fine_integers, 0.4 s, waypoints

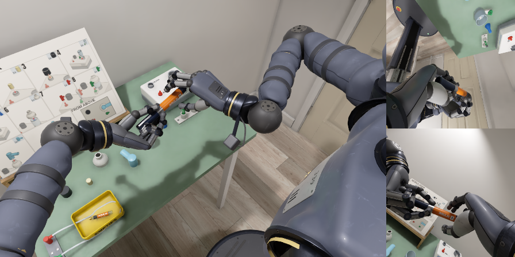R 476 -28 314, 77 19 -61, 61 9 79, 42, tips 15 18 125, 24 75 126, 6 75 125, -10 40 66, -22 40 59. L 479 37 304, 0 -99 13, 42 12 90, 11, tips 14 -33 124, 24 -61 126, 6 -57 124, -10 -43 56, -22 -42 51. Base. Camera 139 287 786, 40 -45 -80, -74 -67 1
47607,-2771,31425,15517,18740,9617,4201,1528,1820,12497,2354,7543,12568,600,7498,12542,-999,3996,6610,-2153,3953,5910,47916,3664,30442,14145,3052,-3552,1123,1355,-3256,12395,2365,-6086,12564,605,-5672,12446,-1041,-4344,5557,-2201,-4166,5100,0,0,0

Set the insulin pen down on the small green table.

47319,-948,30982,13509,14884,9505,4207,1534,1826,12498,2351,7544,12566,597,7468,12539,-1004,3987,6601,-2090,3959,5874,47913,3689,30444,14135,3047,-3553,10,1655,-4356,12095,2165,-5286,12264,605,-5372,12346,-1063,-4375,5529,-2155,-4154,5125,-5,0,0
